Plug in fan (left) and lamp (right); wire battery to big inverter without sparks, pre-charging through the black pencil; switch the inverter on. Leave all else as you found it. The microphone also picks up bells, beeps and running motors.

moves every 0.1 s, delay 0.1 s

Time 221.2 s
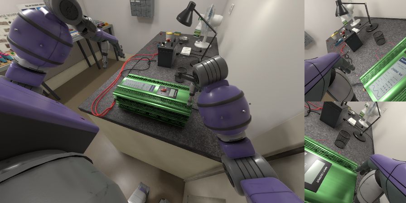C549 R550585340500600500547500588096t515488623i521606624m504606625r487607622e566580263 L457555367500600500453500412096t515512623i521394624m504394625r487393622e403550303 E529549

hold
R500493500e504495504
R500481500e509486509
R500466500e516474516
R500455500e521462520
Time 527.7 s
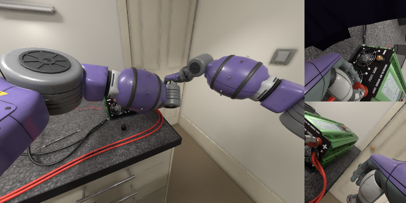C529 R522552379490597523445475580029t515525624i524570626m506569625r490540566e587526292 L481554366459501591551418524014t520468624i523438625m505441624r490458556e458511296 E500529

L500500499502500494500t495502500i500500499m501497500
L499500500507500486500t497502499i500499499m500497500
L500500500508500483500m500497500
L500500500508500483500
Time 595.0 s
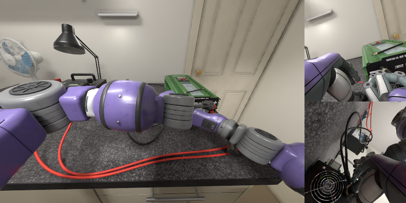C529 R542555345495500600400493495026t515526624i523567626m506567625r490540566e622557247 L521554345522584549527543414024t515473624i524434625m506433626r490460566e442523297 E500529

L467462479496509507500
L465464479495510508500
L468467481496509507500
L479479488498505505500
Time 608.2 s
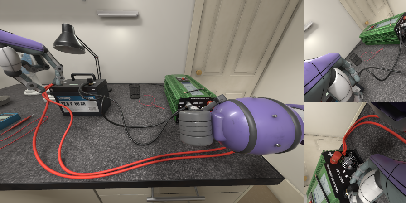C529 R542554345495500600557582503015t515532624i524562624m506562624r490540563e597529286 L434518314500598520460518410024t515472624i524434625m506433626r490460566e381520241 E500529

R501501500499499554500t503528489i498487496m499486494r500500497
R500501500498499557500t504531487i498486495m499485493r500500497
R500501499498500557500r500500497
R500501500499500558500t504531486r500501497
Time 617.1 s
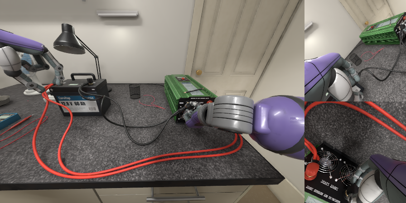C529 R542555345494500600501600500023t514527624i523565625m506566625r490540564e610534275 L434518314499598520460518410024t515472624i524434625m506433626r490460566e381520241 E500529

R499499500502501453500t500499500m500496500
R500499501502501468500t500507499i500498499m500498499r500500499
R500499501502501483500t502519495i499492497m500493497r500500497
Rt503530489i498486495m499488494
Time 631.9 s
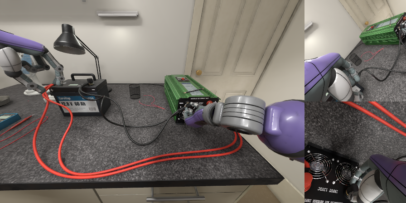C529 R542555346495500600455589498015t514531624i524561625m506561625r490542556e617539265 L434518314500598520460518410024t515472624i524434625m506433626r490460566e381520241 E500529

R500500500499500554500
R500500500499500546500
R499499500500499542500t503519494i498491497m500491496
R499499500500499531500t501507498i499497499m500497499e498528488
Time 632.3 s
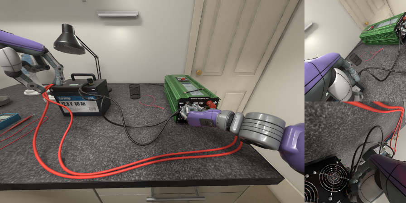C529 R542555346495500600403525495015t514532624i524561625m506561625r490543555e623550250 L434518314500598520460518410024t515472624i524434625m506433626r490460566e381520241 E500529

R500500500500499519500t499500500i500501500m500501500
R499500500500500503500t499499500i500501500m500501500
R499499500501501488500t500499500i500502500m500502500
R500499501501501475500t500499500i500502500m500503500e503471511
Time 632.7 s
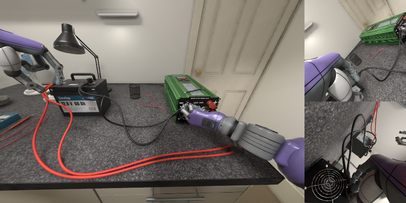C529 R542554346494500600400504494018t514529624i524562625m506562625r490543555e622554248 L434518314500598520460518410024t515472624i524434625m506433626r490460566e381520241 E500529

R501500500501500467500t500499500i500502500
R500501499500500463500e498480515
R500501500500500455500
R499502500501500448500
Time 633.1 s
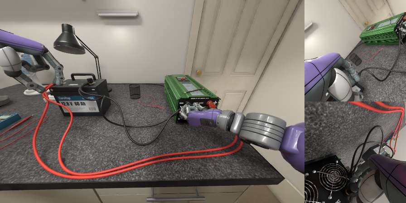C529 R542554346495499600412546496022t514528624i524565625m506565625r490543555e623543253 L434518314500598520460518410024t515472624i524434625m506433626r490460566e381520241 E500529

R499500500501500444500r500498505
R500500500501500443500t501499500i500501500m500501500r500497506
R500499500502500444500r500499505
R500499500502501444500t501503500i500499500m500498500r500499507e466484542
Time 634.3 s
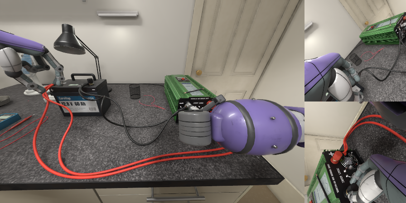C529 R542554346495499600559581503014t516533624i524562625m506562625r490540564e598532286 L434518314500598520460518410024t515472624i524434625m506433626r490460566e381520241 E500529

R501502500498500556500t503531486r500500497
R500502500498499558500m501485493r500500497
R500502500498499556500t503529487i497486495m501486494r500501497
R500501500498499556500t503528488i497487496m501487494r500501497
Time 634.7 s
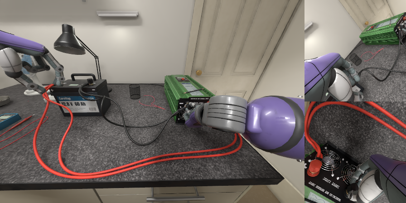C529 R542555346495500600487599500013t515533624i525561624m505561624r490540560e612537273 L434518314500598520460518410024t515472624i524434625m506433626r490460566e381520241 E500529

R499501500499500557500t504526490i497489497m500487495
R499500500499500557500t507524491i497492497m499488495r500501498
R498499500499499552500t510521493i498495498m499489496
R498497500500499545500t514518495i498497499m499490496r500501499e505519479
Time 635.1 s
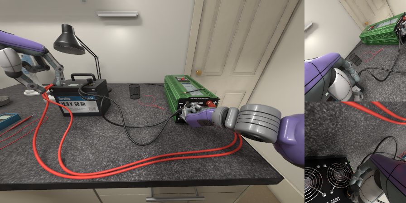C529 R543555346496501600419558496013t507533623i524558624m507563625r490541557e621544256 L434518314500598520460518410024t515472624i524434625m506433626r490460566e380520241 E500529

R498497499501499538500t511511498i499499500m499493498
R497497499501499523500t503502500i499500500m500497499
R499499500500500511500t499499500i499498499m500501500r500499501
R500500500500500506500t499499499i500498499m500504500
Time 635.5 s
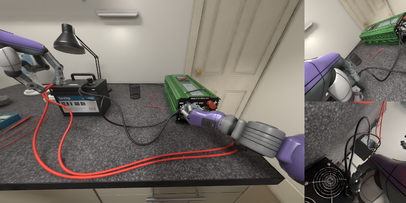C529 R542555346495500600401510495014t507533623i524561625m506562625r490542556e623552249 L434518314500598520460518410024t515472624i524434625m506433626r490460566e381520241 E500529

R500500500500500505500t500498499i500500499m500504500
R500500500500500504500t501498500i500501499m500504500
R500500500500500502500t501497500i499502499
R500500500501500493500m500501500e503485504
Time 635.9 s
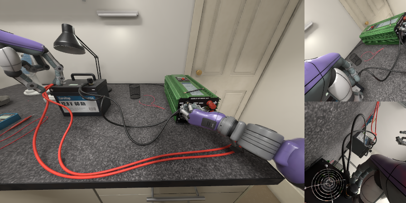C529 R542555346495500600400502495019t506530623i525562624m507567625r490541557e622556248 L434518314500598520460518410024t515472624i524434625m506433626r490460566e381520241 E500529

R500499500501500482500m500499500
R501499500501501472500t503498501i500501501r500500502e504468511
R501501500501501464500t503499501r500500503e499477514
R500502500500500459500
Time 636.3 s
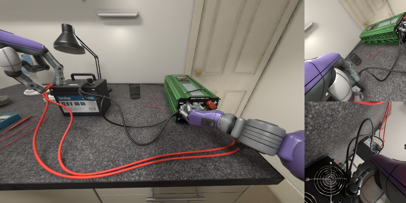C529 R542554346495499600403525496023t507528623i524564624m507567625r490541557e623547251 L434518314500598520460518410024t515472624i524434625m506433626r490460566e381520241 E500529

R500500500500500452500
R499500499501500446500t502500500r500499502
R499500499501500443500t504500500i500501500r500499504
R500500500501500443500i500502500r500499505
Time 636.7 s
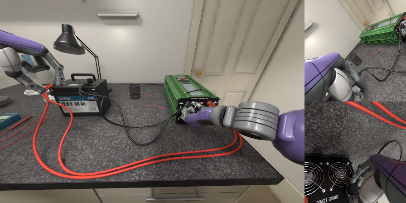C529 R542555346495499600441581497023t510527624i524564625m507567625r490541560e619540261 L434518314499598520460518410024t515472624i524434625m506433626r490460566e381520241 E500529

R500499501502500442500t503500501
R500499501502501444500t503503501i500497501m500496500r500500503
R499499501502501445500t502504500i500497500m500495500
R499499501502501452500t501501500i500496500m500495500e466486530
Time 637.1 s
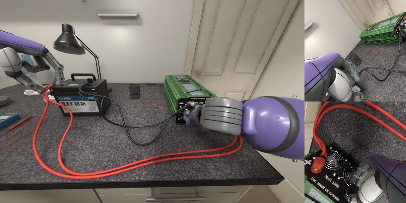C529 R542555346494500600520598501023t514527624i524565625m507566625r490540565e606535278 L434518314499598520460518410024t515472624i524434625m506433626r490460566e381520241 E500529

R499499501502501467500t500507498m500499499r500500499
R499500500502501483500t501519494i499493498m499494497r500500497
R500500500t503530488i498487495m499488494
R500500500500500499500t503532486i497484494m499485493r500500497
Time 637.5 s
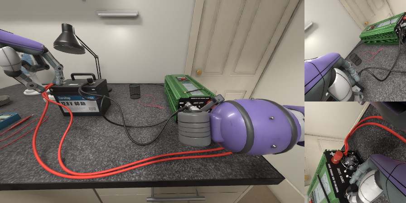C529 R542554346495500600566575504017t516531624i524562625m506562625r490540565e596530287 L434518314500598520460518410024t515472624i524434625m506433626r490460566e381520241 E500529

Rt503532486i497484494r500500497
Rm499485493r500500497
R500501500500500503500t502526490i498488496m500488495r500500497
R500501500500500509500t502524491m500489495r500501497
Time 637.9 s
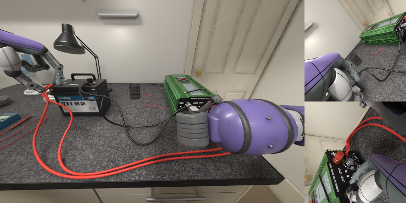C529 R542554346495500600566575504014t516532624i524561625m505561624r490540561e596530287 L434518314500598520460518410024t515472624i524434625m506433626r490460566e381520241 E500529

R500501500499500518500t502522492i498490496m500490496
R501501500499500529500t502523491i498489496r500501498
R500501500499500537500t504525491m500489495r500501498
R500501500498499540500i498489496m500488495
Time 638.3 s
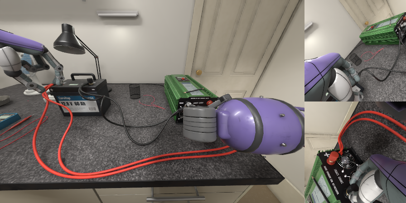C529 R542554346495499600546589503014t512532624i524560625m505562625r490541558e601532284 L434518314500598520460518410024t515472624i524434625m506433626r490460566e381520241 E500529

R499501500498499541500t509524491i498491497r500501499
R498501499499499541500t511523492r500501499e526509470
R497501499499499538500t515521493i498495498m499488495
R497500499499499528500t517519494i498497499
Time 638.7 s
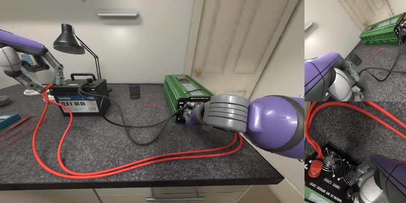C529 R543554346496500600491600500012t505533623i524556624m506563625r490542556e611537273 L434518314500598520460518410024t515472624i524434625m506433626r490460566e381520241 E500529

R501499500501500486500t519519494i497495498
R501499500501500477500t520519494
hold
hold
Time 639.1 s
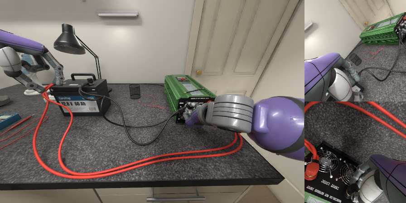C529 R543554346495500600490599500013t509533623i524560625m505562625r490543556e612537273 L434518314500598520460518410024t515472624i524434625m506433626r490460566e381520241 E500529

hold
Rt509510498i499495499m500495498
Rt500501500i501500500m500499500
Rt500499500i500501500m500501500
Rt501499500i500502500m500501500
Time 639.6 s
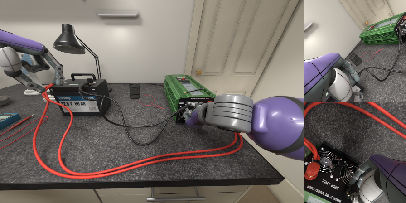C529 R543554346495500600490599499015t507532624i525561625m505563625r490543556e612537273 L434518314500598520460518410024t515472624i524434625m506433626r490460566e381520241 E500529

Rt501498500i499503500m500502500
Rt501498500i500503500m500502500
Rt504491500i500509500m500509499r500499504
Rt505489500i500510500m501511499r500498506
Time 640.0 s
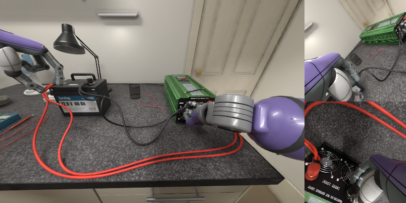C529 R543554346496500600489599500024t509528624i524566625m505567625r490542557e612537273 L434518314500598520460518410024t515472624i524434625m506433626r490460566e381520241 E500529

Rt505492501m501508500r500498507
Ri500504500m501502500r500499505
Rt502499500r500500504
Rt501500500m500499500
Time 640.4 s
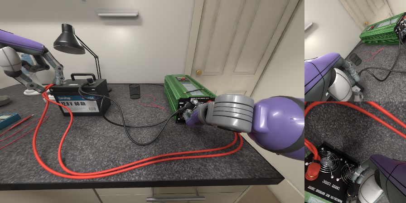C529 R543554346495500600489599500040t514520624i524574625m506575625r490540564e612537273 L434518314500598520460518410024t515472624i524434625m506433626r490460566e381520241 E500529

hold
hold
R500500494500500501500t501500500
R500499483499501502500
R501495479496503508500
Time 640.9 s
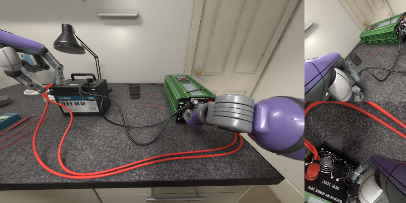C529 R543554345496500600489599500040t514520624i524574625m506574625r490541565e612537272 L434518314500598520460518410024t515472624i524434625m506433626r490460566e381520241 E500529

R501489486492506518500
R501485495490508525500
R502484500489509526500
R502484502488509527500
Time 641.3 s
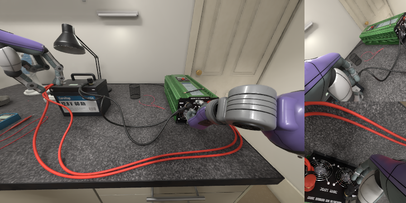C529 R544550339503512599462592490040t515520624i524574625m506574625r490541565e615535269 L434518314500598520460518410024t515472624i524434625m506433626r490460566e381520241 E500529

R502484503488509528500
R503484503488509527500e506495492
R503484503488509527500e506496492
R503484503489508526500e504497493
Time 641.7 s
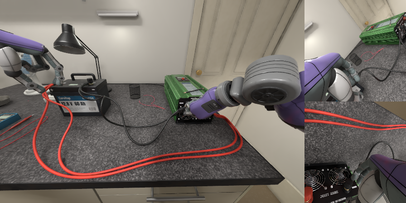C529 R545545340507531595431570483040t515520624i524574625m506574625r490541565e616533266 L434518314500598520460518410024t515472624i524434625m506433626r490460566e381520241 E500529

R503484503489509527500
R503485504489510527500
R504486505488511525500
R504488509488513523500
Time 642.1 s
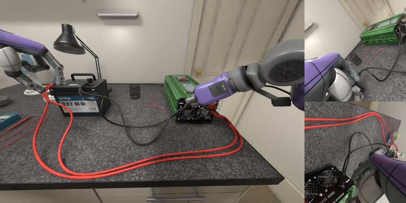C529 R546539341504549587408535485040t515520624i524574625m506574625r490541565e618533264 L434518314500598520460518410024t515472624i524434625m506433626r490460566e381520241 E500529

R504491514487517520500
R505495519486520516500
R505496522485522514500
R505498523484523513500
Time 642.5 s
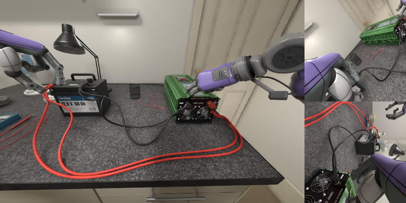C529 R548535346506567574400505504040t515520624i524574625m506574625r490541565e616533267 L434518314500598520460518410024t515472624i524434625m506433626r490460566e381520241 E500529

R505498523484524512500
R505499523485523512500e486490517
R506498524485523512500
R507498523485523512500
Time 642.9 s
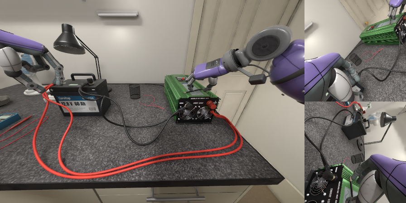C529 R550536355514585551408492538040t515520624i524574625m506574625r490541565e610530275 L434518314500598520460518410024t515472624i524434625m506433626r490460566e381520241 E500529

R507498524484523512500
R506499524485523512500
R507499524485523512500
R508500523485522511500
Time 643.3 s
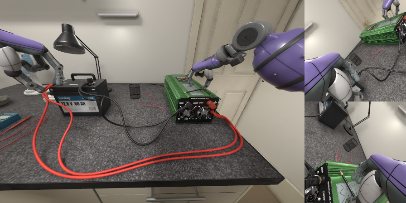C529 R553535364511596525428490568040t515520624i524574625m506574625r490541565e601526283 L434518314500598520460518410024t515472624i524434625m506433626r490460566e381520241 E500529

R509501522486520510500
R511503519490516508500
R515506515495509504500
R515506510498504502500
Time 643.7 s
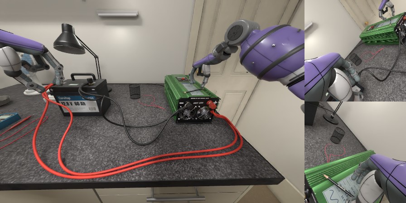C529 R556536373500600503451498587040t515520624i524574625m506574625r490541565e591522289 L434518314500598520460518410024t515472624i524434625m506433626r490460566e381520241 E500529

hold
hold
R500500500
hold
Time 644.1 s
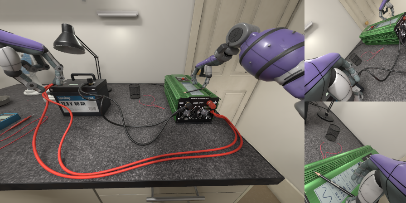C529 R559537375499600501455498589040t515520624i524574625m506574625r490541565e590522290 L434518314500598520460518410024t515472624i524434625m506433626r490460566e381520241 E500529

Rt500499500i499502501
Rt500492501i498510502m499491496
Rt500481501i495520501m499478480
Rt500474499i495526498m500472461
Rt500477498i494521497m500481457
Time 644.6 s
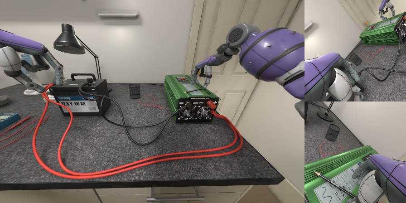C529 R560537375499600501455498589048t515511625i522585627m506563618r490541565e590522290 L434518314500598520460518410024t515472624i524434625m506433626r490460566e381520241 E500529

Rm501493473
Rt500494499i497504499
Rm500500497
Rm500500498
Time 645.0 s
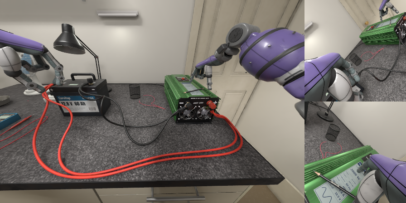C529 R560537375499600501455498589072t515488623i516606624m506544576r490541565e590522290 L434518314500598520460518410024t515472624i524434625m506433626r490460566e381520241 E500529

R499501500t500505501i500495501
R498501499t500511501i500490501
R498502499t500515501i500488501
R498502499i500491499
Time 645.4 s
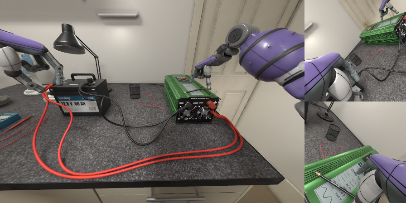C529 R559538375499600501455498589065t515492624i515599626m506544574r490541565e590522290 L434518314500598520460518410024t515472624i524434625m506433626r490460566e381520241 E500529

R498502499i500490490
R498502499t500501497i500488484
R498502499t501505492i501490484
R498502498t501511484i501491491
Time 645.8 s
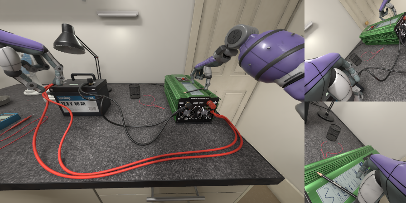C529 R558539375499600501455498589042t515505624i515580613m506544574r490541565e591523290 L434518314500598520460518410024t515472624i524434625m506433626r490460566e381520241 E500529

R498502498t500510484i501490497
R497503498t500510490i501489500
R496503498t501510496i501495500
R497503498t502511499i501495500
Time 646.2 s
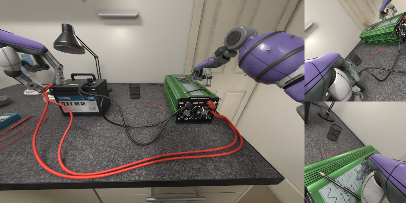C529 R557540374499600501455498589025t516517607i517569608m506544574r490541565e591524289 L434518314500598520460518410024t515472624i524434625m506433626r490460566e381520241 E500529

R497504498t501509500i500496500
R496504498500500499500t500507500
R496504498t500499499i501495498m500500499
R496504498i500499500m500500501
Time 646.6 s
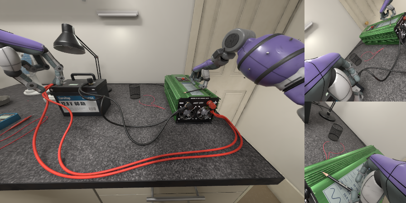C529 R556541373500600501455499589010t517529607i518564608m506544574r490541565e592525289 L434518314500598520460518410024t515472624i524434625m506433626r490460566e381520241 E500529

R497504498t500501500m500500501
R497503498t500503499i500497499m500500499
R498503499t501511496i502490495m500500497r500500497
R499503499t500501500i500501500m500500501r500500501
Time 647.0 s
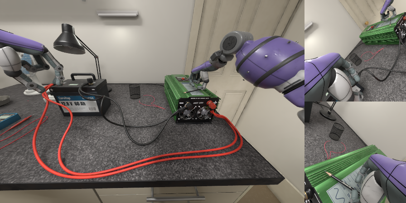C529 R555543372500600501455499589009t517529606i518563608m506543574r490541565e593526289 L434518314500598520460518410024t515472624i524434625m506433626r490460566e381520241 E500529

R499503500m500500502
R499503500
hold
R500502500
